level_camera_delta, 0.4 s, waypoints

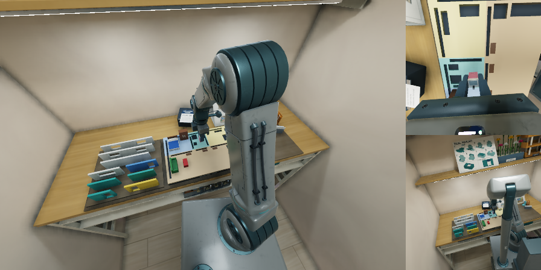R -9 561 464, 1 100 0, 33 0 -95, 22. Base. Camera 645, 0 76 65, 100 0 0

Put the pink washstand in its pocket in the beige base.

R466515497500507500492 B500500500
